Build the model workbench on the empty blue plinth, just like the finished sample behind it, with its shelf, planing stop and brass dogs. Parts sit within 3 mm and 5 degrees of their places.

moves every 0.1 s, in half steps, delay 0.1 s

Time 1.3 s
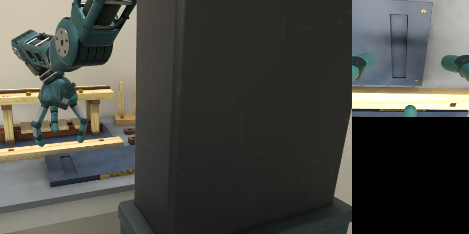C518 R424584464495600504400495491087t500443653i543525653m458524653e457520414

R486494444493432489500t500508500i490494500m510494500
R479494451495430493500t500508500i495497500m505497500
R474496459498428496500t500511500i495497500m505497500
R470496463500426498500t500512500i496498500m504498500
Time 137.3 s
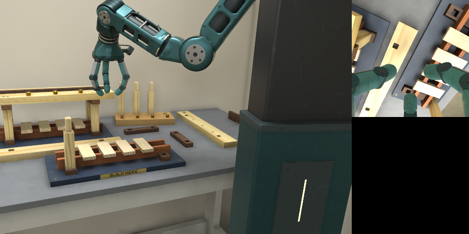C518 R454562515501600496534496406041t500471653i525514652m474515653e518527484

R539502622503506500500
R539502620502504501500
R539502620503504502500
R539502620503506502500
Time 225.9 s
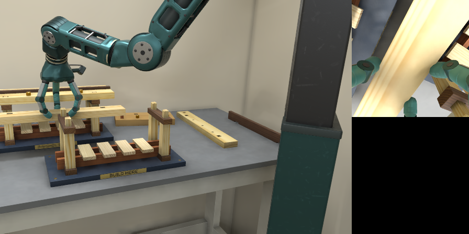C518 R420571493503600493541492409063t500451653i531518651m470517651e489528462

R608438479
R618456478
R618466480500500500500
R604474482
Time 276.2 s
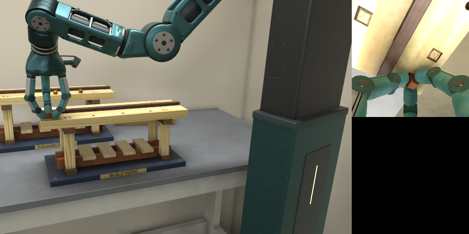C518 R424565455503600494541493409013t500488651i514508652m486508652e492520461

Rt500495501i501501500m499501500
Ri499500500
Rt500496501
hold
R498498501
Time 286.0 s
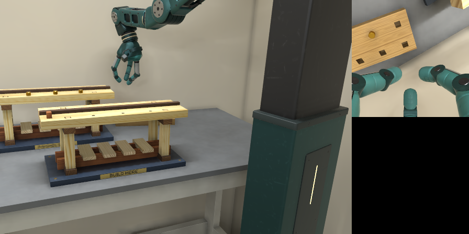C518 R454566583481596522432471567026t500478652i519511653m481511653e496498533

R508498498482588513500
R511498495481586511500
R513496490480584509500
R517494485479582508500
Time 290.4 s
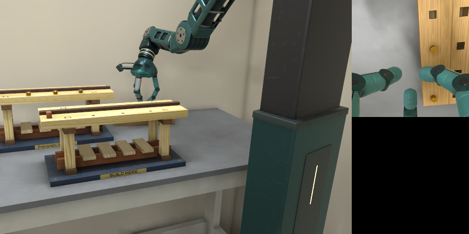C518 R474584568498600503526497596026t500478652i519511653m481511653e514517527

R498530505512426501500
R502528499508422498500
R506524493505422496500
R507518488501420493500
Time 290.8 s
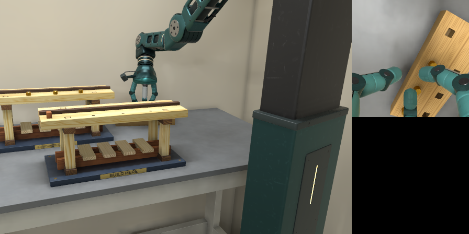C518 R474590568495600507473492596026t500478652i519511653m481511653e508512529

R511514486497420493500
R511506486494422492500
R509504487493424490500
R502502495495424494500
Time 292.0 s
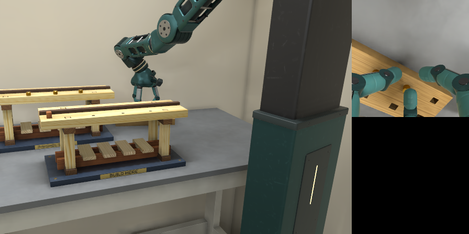C518 R473592570500600499406500465026t500478652i519511653m481511653e502515520

R490502516500424500500
R490500516503424501500
R490500516503426501500
R491502513500424500500
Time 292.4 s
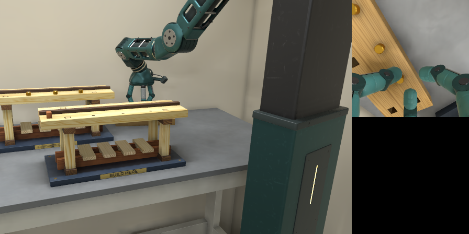C518 R471592573500600500439500421026t500478652i519511653m481511653e507522514

R490500516500424500500
R490500516501426502500
R490500516501428502500
R491500513501434502500
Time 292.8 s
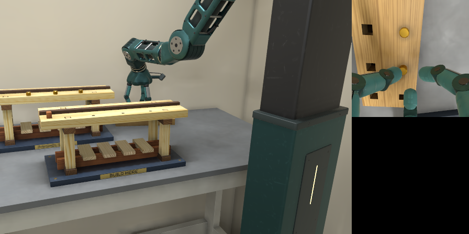C518 R469592577500600500488500401026t500478652i519511653m481511653e512525512

R494500512500442500500
R494500507500458500500
R496500506500474500500
R499502503501488502500
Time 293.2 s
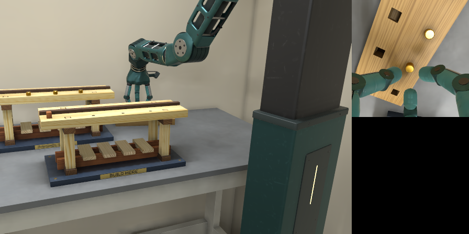C518 R467592578501600500520500402026t500478652i519511653m481511653e514526512

hold
hold
hold
R501516497
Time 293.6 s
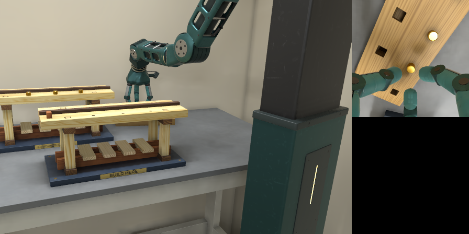C518 R468592579500600500522500402026t500478652i519511653m481511653e515527512

R501534497
R500542500
R498536501t500502500i497498500m503498500
R500522500t500505500i495497500m505497500
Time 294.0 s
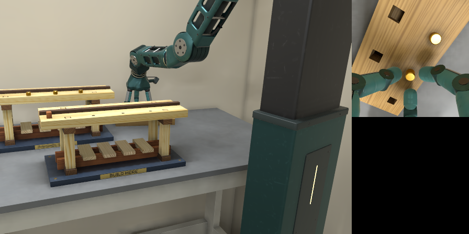C518 R468600578500600500521500402025t500479652i518511653m482511653e514526513

R500508500
Rt500505500i495497499m505497499
Rt500505500i495497499m505497499
Ri495497500m505497500
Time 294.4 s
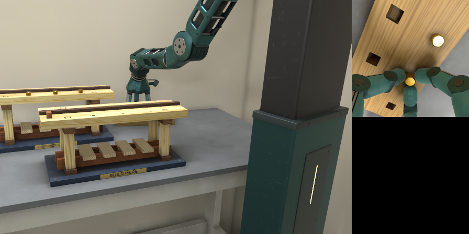C518 R468601578500600500521500402013t500485652i513507652m488507652e514526513

R500500500i500500501m502499500
Rt500503498i496498497m504498497
Rt500507496i491495494m509495494
Rt500509495i487493492m512493492
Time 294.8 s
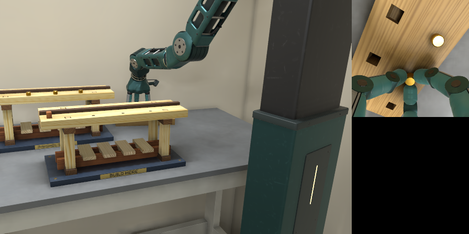C518 R468601578500600500521500402010t500486652i511507652m489506652e514526513

hold
Rm511494494
Ri489494494
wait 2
R500496500
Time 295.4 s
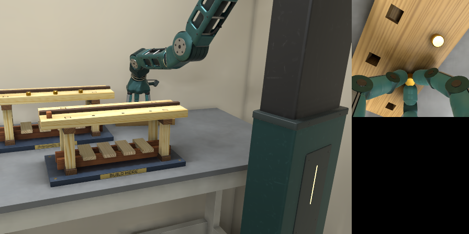C518 R468601578500600500521500402009t500487652i511506652m489506652e514526513

R500494500
R500490500
R500488500
R500482500
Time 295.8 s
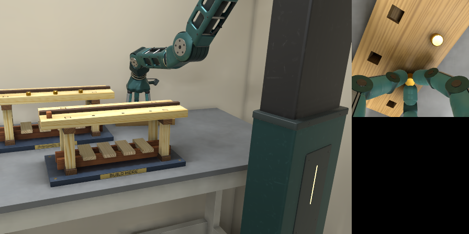C518 R468599578500600500521500402009t500487652i511506652m489506652e514526513

R500478500
R500470500
R502458499
R501434497
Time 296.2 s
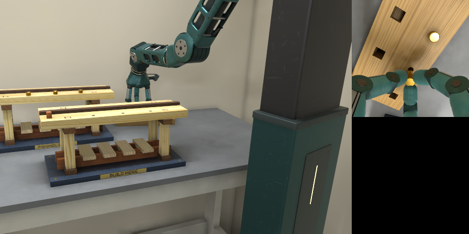C518 R468592578500600500521500402009t500487652i511506652m489506652e515527512

R500410496
R498398477499496498500
R499398452499490498500
R500416420499484498500
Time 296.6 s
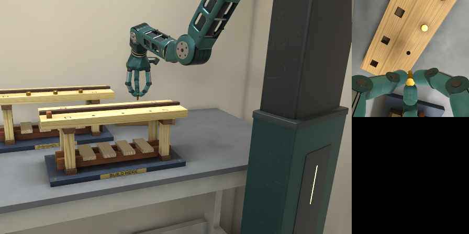C518 R467573574500600501524501403009t500487652i511506652m489506652e516529509

R502438397499480498500
R502460382497476499500
R500474374497474499500
R502484373497474499500
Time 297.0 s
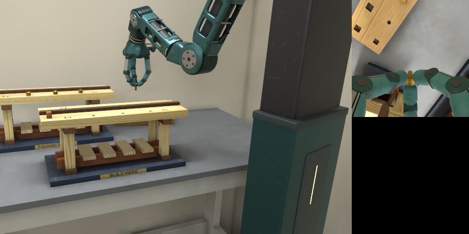C518 R468563551500600501540501408009t500487652i511506652m489506652e521534497

R502486373497474499500
R502486373497476499500
R500486374499476498500
R501486371500474500500
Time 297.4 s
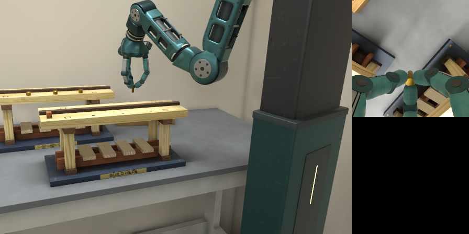C518 R468559524500600501555501417009t500487652i511506652m489506652e528538485

R499486372498474501500
R500488374497476499500
R500488374497476499500
R502486373497474499500
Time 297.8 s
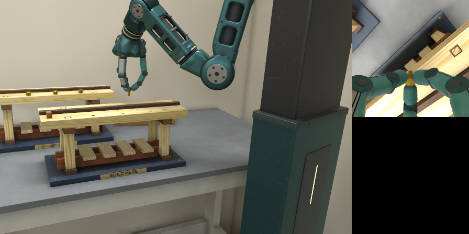C518 R468556498500600501569501428009t500487652i511506652m489506652e533539479

R500486378497476499500
R500488392497478499500
R500494411499482498500
R499508441498488501500
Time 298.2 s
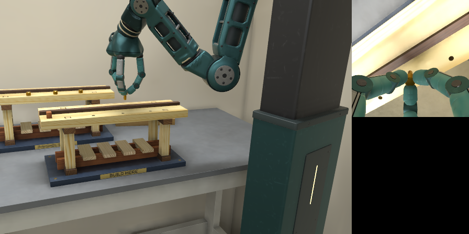C518 R468554476500600501580501440009t500487652i511506652m489506652e532539475

R500522467498494501500
R501528488
R501524497
R500514500
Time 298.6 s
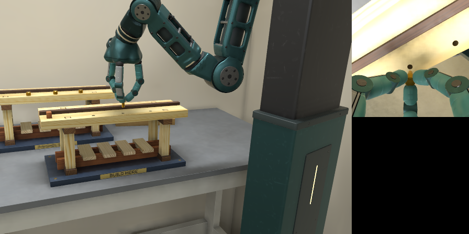C518 R468559472500600501581501442009t500487652i511506652m489506652e535540475

hold
hold
hold
R500502500
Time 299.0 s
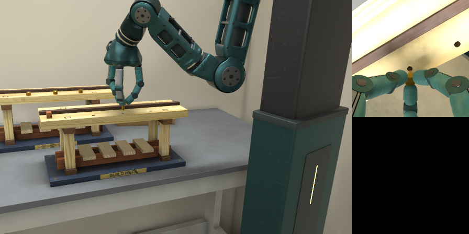C518 R468559472499600501581501442009t500487652i511506652m489506652e535540475

R498504501500500496500
R498508501499500494500
R498508501
R500508500
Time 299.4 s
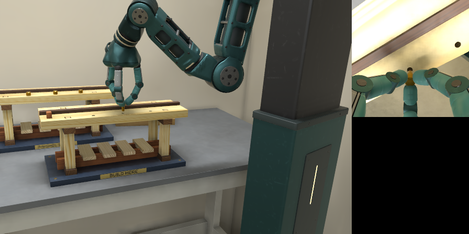C518 R468561472502600500581498442009t500487652i511506652m489506652e534539475

R500506500
R500506500
hold
R500504500
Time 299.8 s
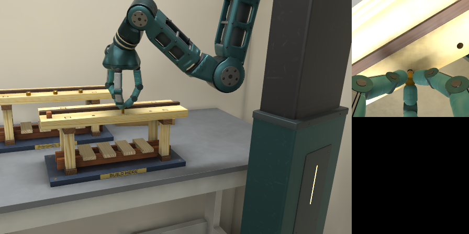C518 R468562472502600500581498442009t500487652i511506652m489506652e535540475

R500508500
R500510500
R500510500
R500510500
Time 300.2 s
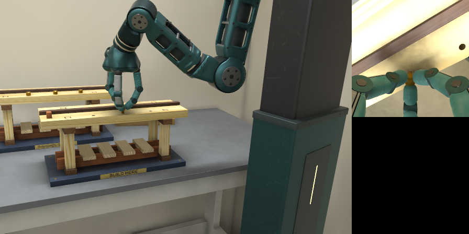C518 R468564472502600500581498442009t500487652i511506652m489506652e536540475

R500512500
R500510500
hold
hold
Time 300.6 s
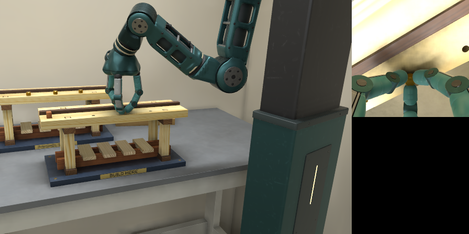C518 R468565472502600500581498442009t500487652i511506652m489506652e537540475

hold
Rt500504498i494496497m505497497
Rt500501500i499500500m501500500
Rt500499500i501500500m499500500
Rt500498500i501501500m499501500
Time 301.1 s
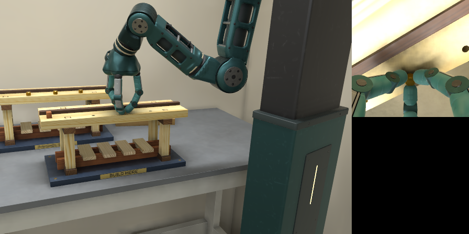C518 R468565472502600500581498442011t500486652i512507652m488507652e537540475

Rt500497500i502501500m498501500
hold
Rt500498500
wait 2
R500498500
hold
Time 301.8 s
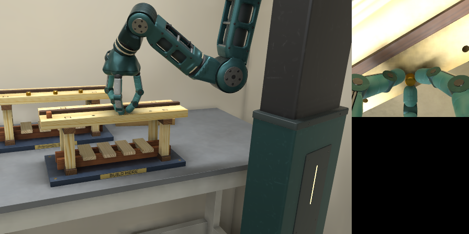C518 R468565472502600500581498442016t500483652i514508652m487508652e537540475

R500496500i501501500m499501500
Rm498501500
Rt500499501
Ri501501500
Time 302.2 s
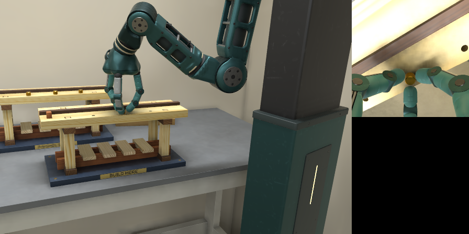C518 R468565472502600500581498442019t500482653i515509652m485509652e537540475

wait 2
R499482503
R498466510500502500500t500497500i502501500m497502500
R490464536500512500500i503502500
R482476564500522500500
